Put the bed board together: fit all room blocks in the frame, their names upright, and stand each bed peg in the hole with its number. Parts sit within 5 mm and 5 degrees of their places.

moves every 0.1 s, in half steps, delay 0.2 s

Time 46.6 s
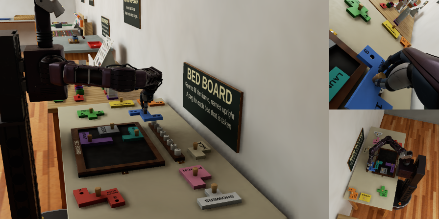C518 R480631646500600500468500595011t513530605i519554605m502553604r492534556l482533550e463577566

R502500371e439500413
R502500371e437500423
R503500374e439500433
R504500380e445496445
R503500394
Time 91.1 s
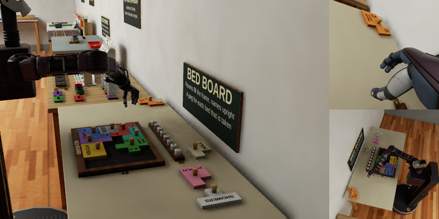C518 R459636695499600500556501583044t513511604i520567605m505567605r492534555l482533550e440568613

B521496580
B521496580
B521496578
B520497574
B519497570
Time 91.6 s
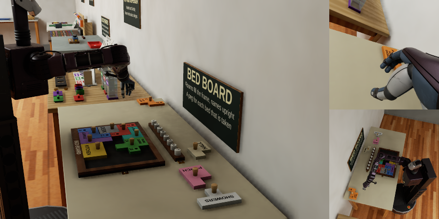C518 R447636735499600499528501596044t513511604i520567605m505567605r492534555l482533550e453568651

B517497565
B516497560
B514497552
B511497544
B509498536
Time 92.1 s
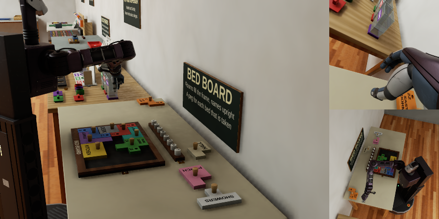C518 R429636763499600499505501600044t513511604i520567605m505567605r492534555l482533550e456568683

B507498527
B505499518
B502499509
hold
hold
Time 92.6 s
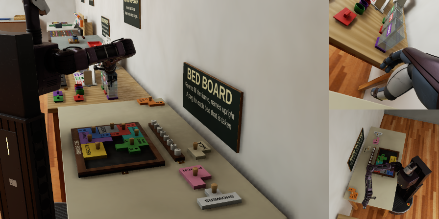C518 R421636772499600499495501600044t513511604i520567605m505567605r492534555l482533550e455568695

hold
hold
hold
hold
R513498497
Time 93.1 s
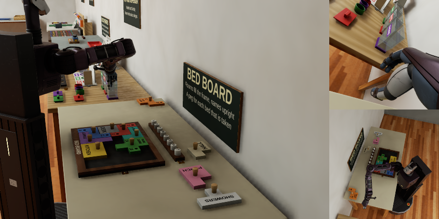C518 R421636772499600499496501600044t513511604i520567605m505567605r492534555l482533550e455568695

R532498493
R558500488500502500500
R579500485500504500500
R596498482
R605498480500504500500e526498457
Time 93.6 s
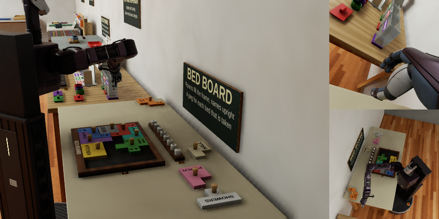C518 R433636770499600499497501600044t513511604i520567605m505567605r492534555l482533550e459568689

R609498481
R609498481500504498500
R609500479
R607500479500504498500
R600504481
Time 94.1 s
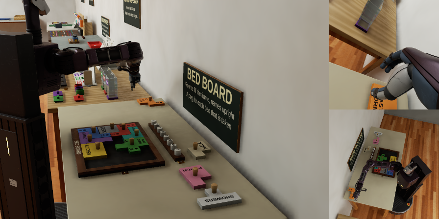C518 R465636764499600499500501600044t513511604i520567605m505567605r492534555l482533550e465571679

R583510486500502500500
R556518490
R528520494
R511514496
hold
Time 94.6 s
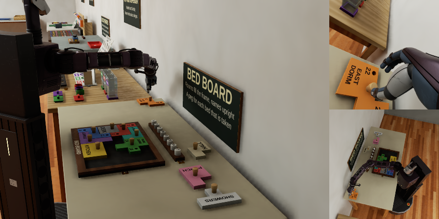C518 R481640761498600500502501600044t513511604i520567605m505567605r492534555l482533550e466579676

hold
hold
R497510493t500505500i500495500m501495500
R497524487
R497532487i500495500m500495500e501508494
R497532493t500504500i500496500m500496500
